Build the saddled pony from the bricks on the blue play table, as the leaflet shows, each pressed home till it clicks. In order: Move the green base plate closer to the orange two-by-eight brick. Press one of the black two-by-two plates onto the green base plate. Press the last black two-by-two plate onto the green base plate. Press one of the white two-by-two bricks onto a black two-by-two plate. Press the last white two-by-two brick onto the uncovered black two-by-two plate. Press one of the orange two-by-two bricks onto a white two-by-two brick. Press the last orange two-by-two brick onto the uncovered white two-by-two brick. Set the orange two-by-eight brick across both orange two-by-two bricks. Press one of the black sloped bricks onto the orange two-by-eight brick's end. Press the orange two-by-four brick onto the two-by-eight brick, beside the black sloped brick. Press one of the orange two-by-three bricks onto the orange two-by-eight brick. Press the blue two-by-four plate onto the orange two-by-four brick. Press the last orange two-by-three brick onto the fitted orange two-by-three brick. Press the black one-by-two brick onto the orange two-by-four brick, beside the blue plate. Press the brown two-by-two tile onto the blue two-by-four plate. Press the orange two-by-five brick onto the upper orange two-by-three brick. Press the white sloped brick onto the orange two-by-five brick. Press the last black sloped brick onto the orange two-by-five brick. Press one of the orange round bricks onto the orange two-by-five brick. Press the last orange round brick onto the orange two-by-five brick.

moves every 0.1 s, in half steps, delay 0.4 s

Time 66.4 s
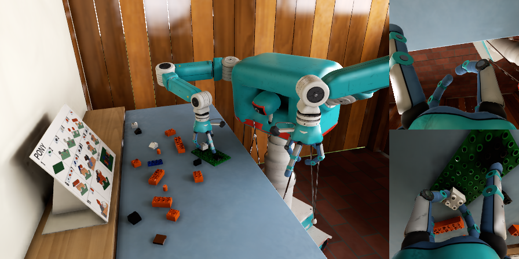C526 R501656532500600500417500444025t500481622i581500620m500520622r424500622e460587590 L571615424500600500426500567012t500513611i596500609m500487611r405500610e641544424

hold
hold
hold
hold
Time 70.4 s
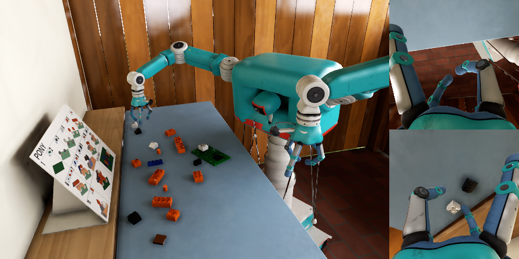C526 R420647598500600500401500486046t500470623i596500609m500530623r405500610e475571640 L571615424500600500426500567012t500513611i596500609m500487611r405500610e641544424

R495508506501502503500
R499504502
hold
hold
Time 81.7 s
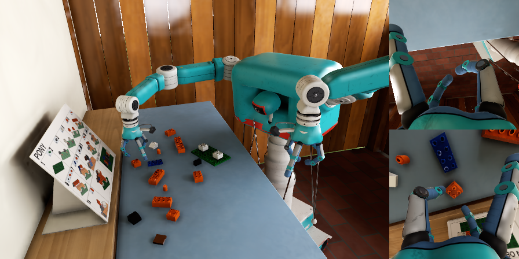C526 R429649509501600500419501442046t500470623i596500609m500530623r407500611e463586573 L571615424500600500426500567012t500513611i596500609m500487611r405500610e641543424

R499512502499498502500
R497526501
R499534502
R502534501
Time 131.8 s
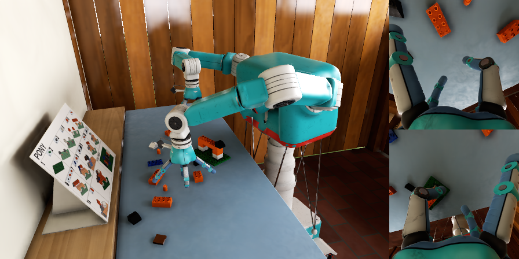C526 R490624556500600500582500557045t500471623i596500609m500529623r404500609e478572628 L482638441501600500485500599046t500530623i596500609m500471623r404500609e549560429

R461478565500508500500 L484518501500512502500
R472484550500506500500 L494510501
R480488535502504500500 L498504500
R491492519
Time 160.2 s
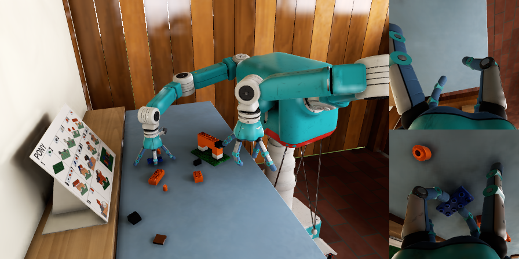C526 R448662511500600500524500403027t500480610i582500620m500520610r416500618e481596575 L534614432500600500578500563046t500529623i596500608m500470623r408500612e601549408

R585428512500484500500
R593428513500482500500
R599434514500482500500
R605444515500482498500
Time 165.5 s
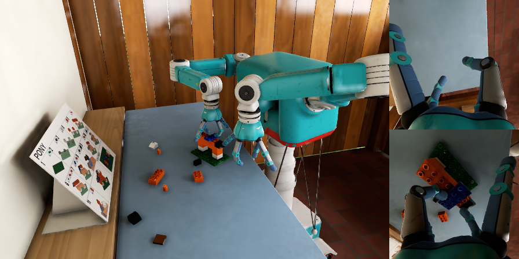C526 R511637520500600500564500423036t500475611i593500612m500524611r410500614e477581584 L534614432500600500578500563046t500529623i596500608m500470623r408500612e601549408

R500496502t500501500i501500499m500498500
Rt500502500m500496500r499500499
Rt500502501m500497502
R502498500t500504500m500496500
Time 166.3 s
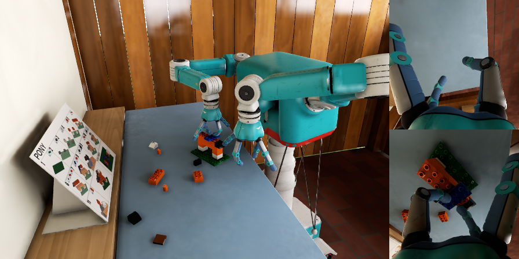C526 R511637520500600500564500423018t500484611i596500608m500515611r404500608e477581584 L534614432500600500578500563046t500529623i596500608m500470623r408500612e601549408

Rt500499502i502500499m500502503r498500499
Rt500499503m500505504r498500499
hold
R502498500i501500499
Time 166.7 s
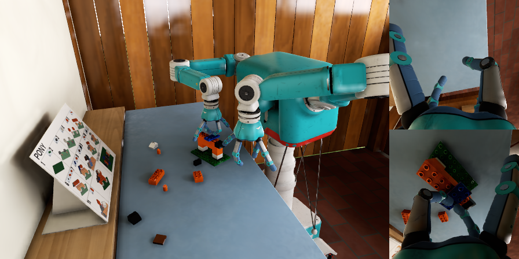C526 R511637520500600500564500423007t500488609i595500610m500508607r406500610e477581584 L534614432500600500578500563046t500529623i596500608m500470623r408500612e601549408

hold
R502500500
hold
R500500500
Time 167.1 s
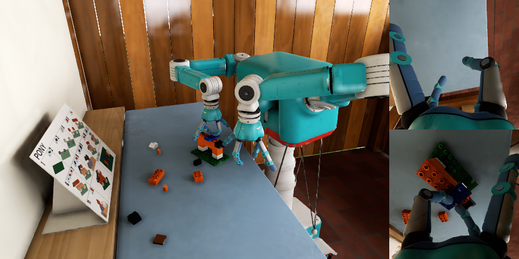C526 R511637520500600500564500423010t500488611i595500609m500511610r404500609e477581584 L534614432500600500578500563046t500529623i596500608m500470623r408500612e601549408

R500506500
R502512500
R502514500
R502516502
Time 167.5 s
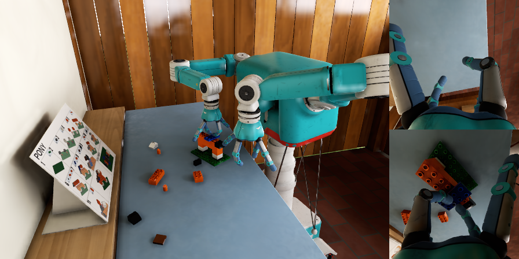C526 R511637520500600500564500423012t500488611i595500610m500513611r404500609e477581584 L534614432500600500578500563046t500529623i596500608m500470623r408500612e601549408

R502518502t500499501
R502518502t500498502
R502516502
Rt500499502i501500499m500500501
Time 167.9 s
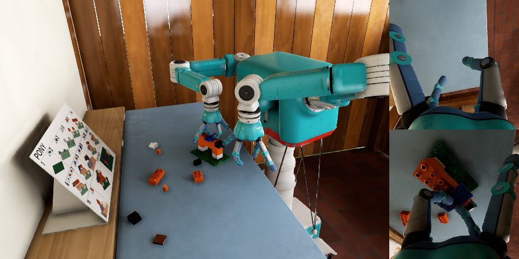C526 R511639520500600500564500423011t500488610i595500610m500512610r404500609e477583584 L534614432500600500578500563046t500529623i596500608m500470623r408500612e601549408

R500508502t500501501i499500501m500497500r502500502
R502500502t500504499i497500503m500493497r505500504
R502490502t500505499i494500505m500492496r505500505
R502480502i493500505m500494497r505500504
R500474500t500495504i504500496m500507505r496500497
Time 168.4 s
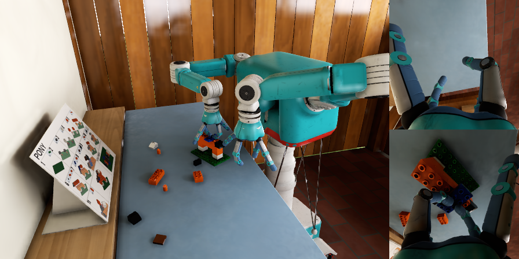C526 R511640520500600499564500423009t500489608i595500610m500511608r404500609e477583584 L534614432500600500578500563046t500529623i596500608m500470623r408500612e601549408

R502478500t500494504i505500495r497500497
R502486500i507500494r496500497
Rr497500497
Rr495500495
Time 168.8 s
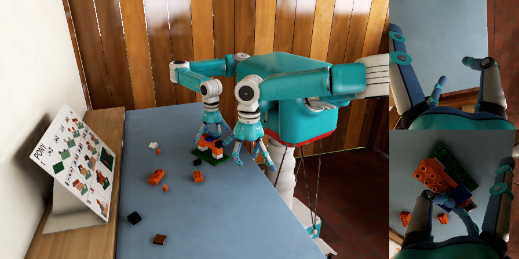C526 R511640520500600500564500423000t500493607i591500613m500505605r408500612e477582584 L534615432500600500578500563046t500529623i596500608m500470623r408500612e601549408

R500496502r497500497 L500498502t500505500m500496500
R491486517r497500497 L490506514500492500500t500508500m500492500
R482476538 L477518531500480500500
R465472563 L462530548500470500500
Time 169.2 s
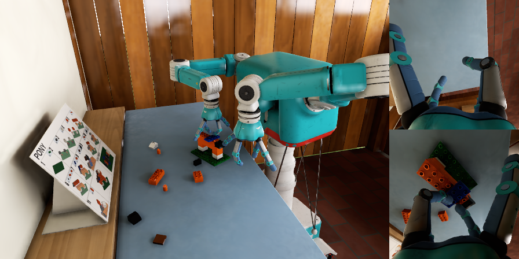C526 R511636520500600500564500423011t500488611i596500609m500512611r408500612e477581584 L534614432500600500578500563046t500529623i596500608m500470623r408500612e601549408

R452470581 L451538563500462500500
R444470594 L444544572500460502500e408492530
R441470602 L439548575500460502500e400496538
R440468604 L439550577500458500500e398506544
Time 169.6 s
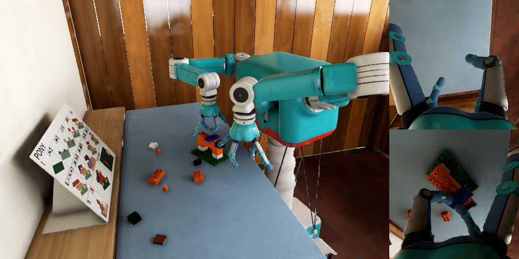C526 R508633525500600500564500423011t500487611i596500608m500512611r408500612e476579589 L530617437500600500571500571060t500537623i596500608m500464623r408500612e597548409

R440468604 L438550579500458500500e401512551
R443470602 L439548577502458502500e408518556
R443470602 L441548575502458502500e415522559
R443470598 L448542569500458502500
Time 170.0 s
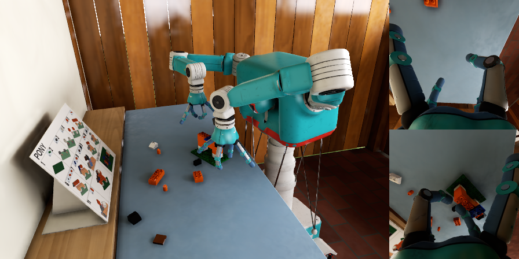C526 R496627543500600500564500423011t500487611i596500608m500512611r408500612e475576613 L519627450500600500550500587061t500537623i596500608m500462623r408500612e576547415

R446470595 L454538559500460502500
R454474582 L462532546500460502500
R461478567 L472528536500460500500
R469482552 L484522524502470500500
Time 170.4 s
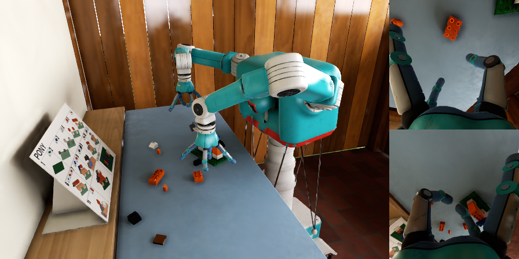C526 R481620569500600499564499423011t500487611i596500608m500512611r408500612e482572639 L503640469501600500516500599062t500537623i596500608m500462623r408500612e555551428

R477486539 L492518513502484502500
R491492521 L497510504
L502504502
L502500500
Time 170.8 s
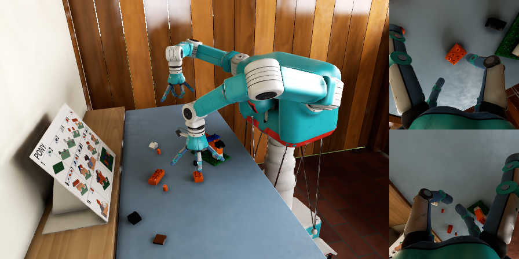C526 R472616584500600499564499423011t500487611i596500608m500512611r408500612e492569654 L496646478501600499489501599062t500537623i596500608m500462623r408500612e543556438

hold
hold
hold
L502512500
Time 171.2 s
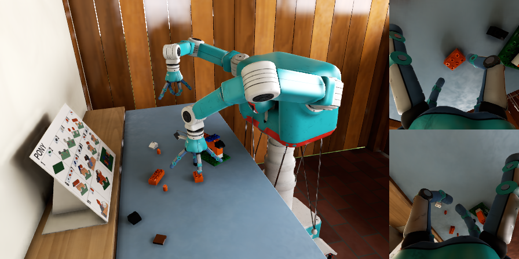C526 R469615590500600499564500423011t500487611i596500608m500512611r408500612e495568657 L495650479500600500482500598062t500537623i596500608m500462623r408500612e542558440

L502528502500502500500
L502536502
L502534500
L502526500
L500516500
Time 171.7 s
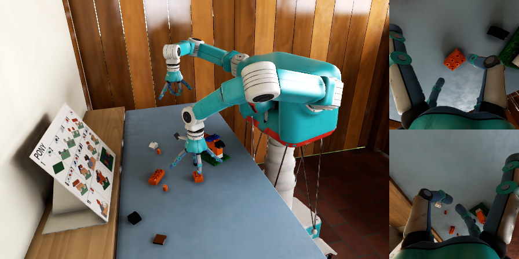C526 R469615589500600500564500423011t500487611i596500608m500512611r408500612e495568657 L495651479500600500482500598062t500537623i596500608m500462623r408500612e541558440

L500506500
hold
L502498500
hold
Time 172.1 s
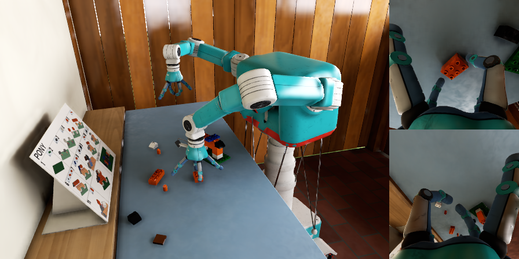C526 R469615589500600500564500423011t500487611i596500608m500512611r408500612e495568657 L495658479500600500483500598062t500537623i596500608m500462623r408500612e539563441

Lt500497500m500504500
Lt500496500
Lm500505500
Lt500496500m500505500
Lt500496500m500504500
Lm500504500
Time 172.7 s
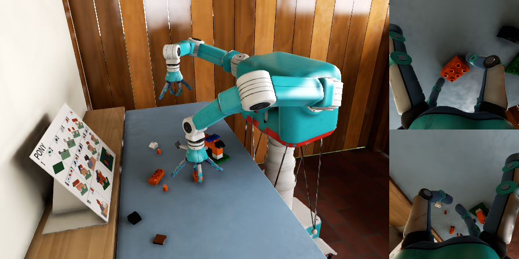C526 R469615589500600500564500423011t500487611i596500608m500512611r408500612e495568657 L495660479500600500483500598060t500537623i596500608m500463623r408500612e539564441

Lt500496500m500504500
Lm500504500
Lt500501500m500501500
Lt500492497i498500502m500514495r497500498
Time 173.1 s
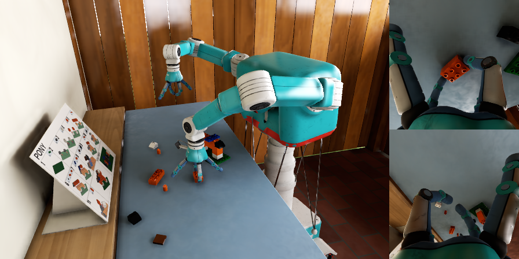C526 R469615589500600500564500423011t500487611i596500608m500512611r408500612e495568657 L495660479500600500483500598049t500531623i596500608m500469623r408500612e539564441

Lt500482493i497500503m500526488r500500499
Lt500475488i495500504m500533481r503500502
Li495500504m500532483r505500504
Li495500504m500532482r505500504
Li495500504r506500504
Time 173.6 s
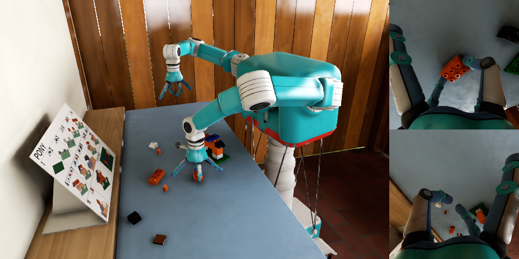C526 R469615589500600500564500423011t500487611i596500608m500512611r408500612e495568657 L495660479500600500483500598044t500529623i596500608m500472623r407500612e539564441

Li494500504r506500504
Li494500504r506500504
L502494502i494500504r506500503
L503472507500496500500i494500503
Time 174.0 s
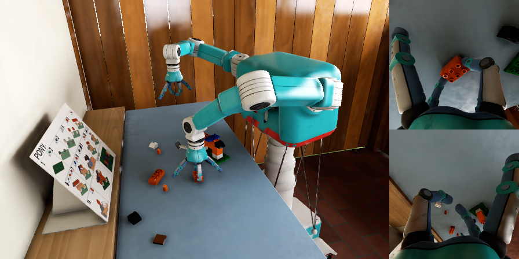C526 R469615589500600500564500423011t500487611i596500608m500512611r408500612e495568657 L495660479500600500483500598041t500528622i591500613m500473622r411500614e539564441

L504446515500490500500i494500503r503500502e507462509
L508424538500482500500r504500502
L512414561500478500500i495500502
L513410579500476500500r502500501
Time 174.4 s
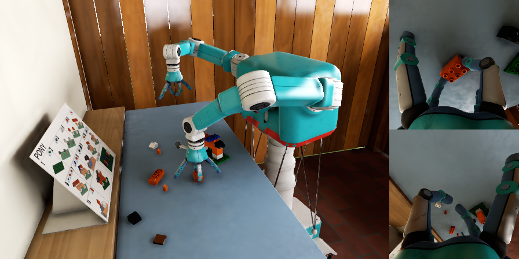C526 R469615589500600500564500423011t500487611i596500608m500512611r408500612e495568657 L495660480500600500483500598041t500528622i584500618m500473622r418500619e539564441

L514414589500476500500r502500500
L518430602500476498500
L518450610500476498500e489468579
L517478608500478500500e486480585
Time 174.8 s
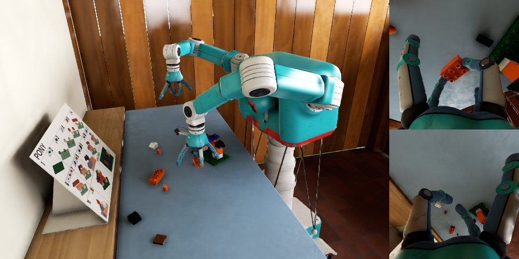C526 R469615589500600500564500423011t500487611i596500608m500512611r408500612e495568657 L496647485500600500473500596041t500528622i579500620m500473622r422500621e541554445

L516500600500478500500
L515512583500476500500
L512516565500476500500
L507516542502484500500
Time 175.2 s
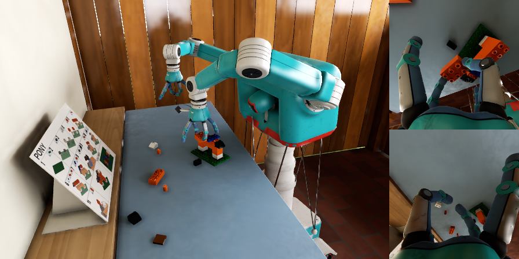C526 R469615589500600500564500423011t500487611i596500608m500512611r408500612e495568657 L499630509500600500454500589041t500528622i575500622m500473622r425500622e539544459

L505516521
L501512506
L502506502500500502500
hold
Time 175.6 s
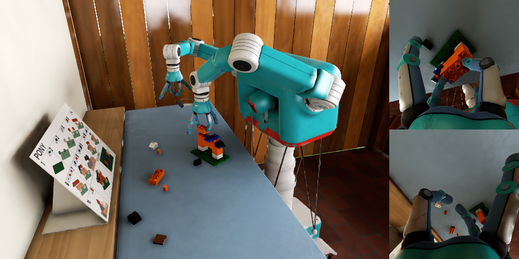C526 R469615589500600500564500423011t500487611i596500608m500512611r408500612e495568657 L501632528501600499439501579041t500528622i575500622m500473622r425500621e536544475

L502496500500500500500
hold
hold
hold
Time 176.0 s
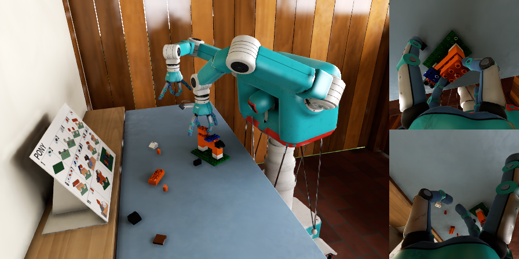C526 R469615589500600500564500423011t500487611i596500608m500512611r408500612e495568657 L502635531500600500436500577041t500528622i575500622m500473622r425500621e535546478

L500498498
L500500498
L500502498
L500502500
L500502500500502500500
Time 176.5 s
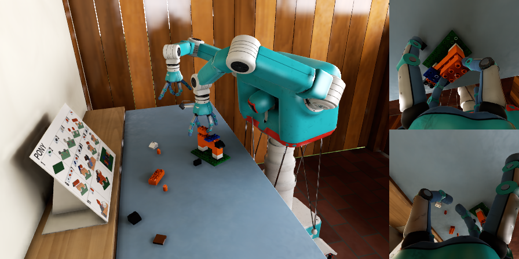C526 R469615589500600500564500423011t500487611i596500608m500512611r408500612e495568657 L502635531500600500436500577041t500528622i575500622m500473622r425500621e535546477

L500504500
L502504500
L502506500
L502510500
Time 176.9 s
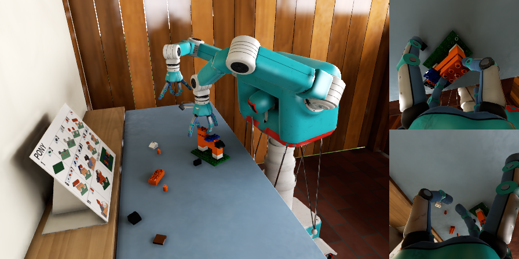C526 R469615589500600500564500423011t500487611i596500608m500512611r408500612e495568657 L502636530500600500436500577041t500528622i575500622m500473622r425500621e535546477

L502516500
L502518500
L502518500
Le494514499
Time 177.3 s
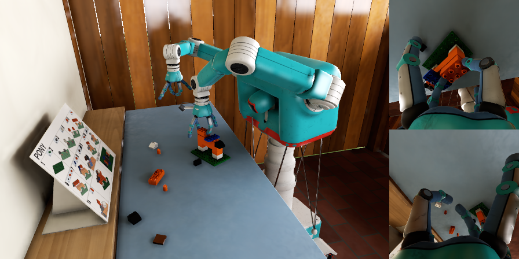C526 R469615589500600500564500423011t500487611i596500608m500512611r408500612e495568657 L501637530500600500437500578041t500527622i575500622m500473622r425500621e535547477

hold
L502514498
hold
hold
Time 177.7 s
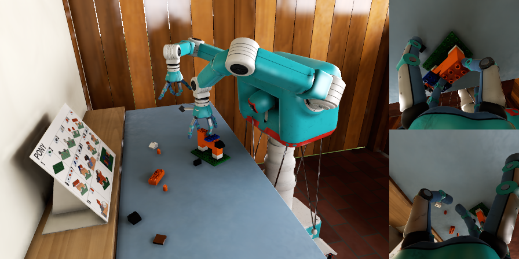C526 R469614589500600500564500423011t500487611i596500608m500512611r408500612e495568657 L501638530500600500437500578041t500527621i575500622m500472622r425500621e534548478

L502510498t500488496m500518494
L502506498t500499500m500501500
L502502498t500501500m500499500
L502498498t500502500m500498500
Lt500503500m500497500
Lt500506500i506500497m500494500r494500497
Lt500508501i511500494m500494501r489500495
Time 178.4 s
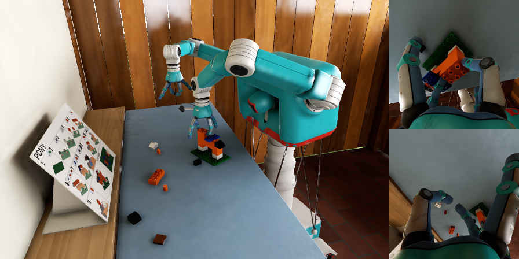C526 R469615589500600500564500423011t500487611i596500608m500512611r408500612e495568657 L501638530500600500437500578043t500527622i575500622m500471622r425500621e534548477

Lt500505501i515500491m500495501r485500492
hold
Li508500495r490500493
L502494500t500504500i505500496m500495500r493500494
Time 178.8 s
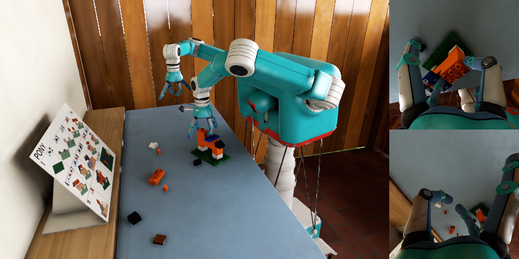C526 R469614589500600500564500423011t500487611i596500608m500512611r408500612e495568657 L501638530500600500437500578051t500532622i576500621m500468622r424500621e534548477

L499476494t500511500i505500496m500489500
L493458481500492500500
L480458450500460500500i503500498
L468468422500424500500
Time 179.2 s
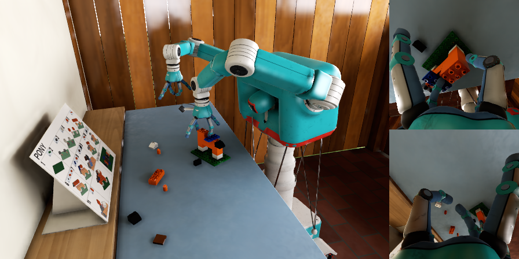C526 R469614589500600500564500423011t500487611i596500608m500512611r408500612e495568657 L501638530500600500437500578060t500537623i590500613m500463623r410500614e534548477

L463490407500408500500
L461512406500406500500
L469542430500406500500
L481564456500406500500e489518508
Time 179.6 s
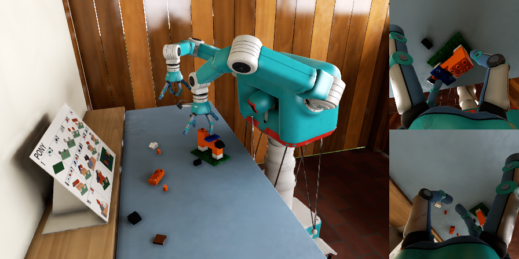C526 R469615589500600500564500423011t500487611i596500608m500512611r408500612e495568657 L499632524500600500427500569080t500547623i596500609m500453623r404500609e536545472

L491566478500406500500e485516528
L497554491500410502500e489512533
L500540498498438502500
L502526500500466500500
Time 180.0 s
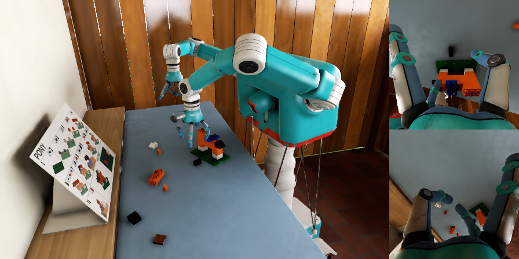C526 R469615589500600500564500423011t500487611i596500608m500512611r408500612e495568657 L491635506500600500400500504082t500548623i596500608m500453623r404500609e538544465

L502512500500486500500
L502504500
hold
hold
